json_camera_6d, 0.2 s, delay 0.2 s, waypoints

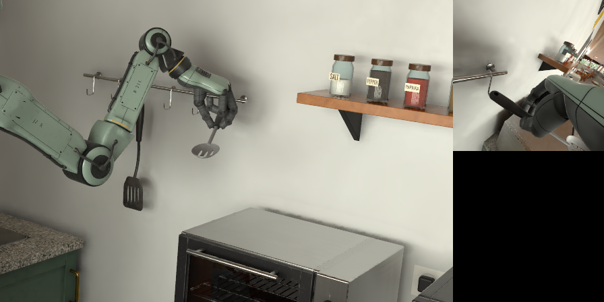R -22 -78 1965, 14 90 41, 98 -7 -18, 14, tips 19 37 149, 30 70 150, 8 69 149, -14 52 68. Camera 551, 8 -98 -20
{"arm": {"position": [-0.022, -0.078, 1.965], "rotation": [0.135, -0.425, 0.895, 0.980, -0.073, -0.183], "gripper": 0.014, "thumb": [0.019, 0.037, 0.149], "index": [0.030, 0.070, 0.150], "middle": [0.008, 0.069, 0.149], "ring": [-0.014, 0.052, 0.068]}}

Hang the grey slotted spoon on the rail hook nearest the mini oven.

{"arm": {"position": [-0.033, -0.065, 1.973], "rotation": [0.263, -0.487, 0.833, 0.947, -0.036, -0.320], "gripper": 0.000, "thumb": [0.023, 0.065, 0.139], "index": [0.028, 0.056, 0.145], "middle": [0.007, 0.058, 0.143], "ring": [-0.014, 0.052, 0.068]}}
